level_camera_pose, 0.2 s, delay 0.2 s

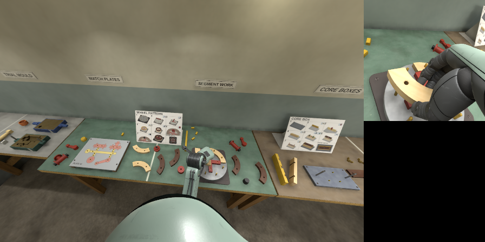R 133 761 412, -9 97 21, 82 -5 57, 32, tips 21 30 148, 31 81 150, 9 81 149, -14 52 66. Base. Head -9 45. Camera 896, 0 71 71, 100 0 0
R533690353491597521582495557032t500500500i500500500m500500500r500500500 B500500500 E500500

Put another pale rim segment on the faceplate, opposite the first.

R533691353491597521582495557017t503528491i498486496m499487495 B459500500
